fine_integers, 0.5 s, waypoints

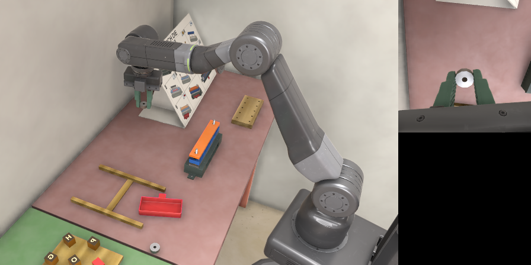R 698 42 157, 1 0 -100, -90 -45 -1, 24. Base. Camera 18 801 908, 40 -65 -65, -82 -57 7
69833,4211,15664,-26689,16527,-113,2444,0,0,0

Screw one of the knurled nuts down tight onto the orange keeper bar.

54205,-7211,14850,-29577,10564,-13,78,-7,-12,0
